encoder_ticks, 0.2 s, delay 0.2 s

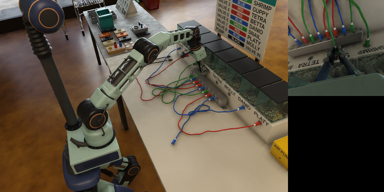R joints -17 55 16 51 -23 60 32, 719 262 102, 30 0 -95, -3 100 -1, 13. Torso joints 272. Base. Camera 75 -794 929, 18 75 -63, 94 -32 -10
1860,2674,2231,2632,1782,2732,2408,13,272,0,0,2048

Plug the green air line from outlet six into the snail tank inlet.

1860,2673,2230,2636,1781,2727,2409,24,272,0,0,2048
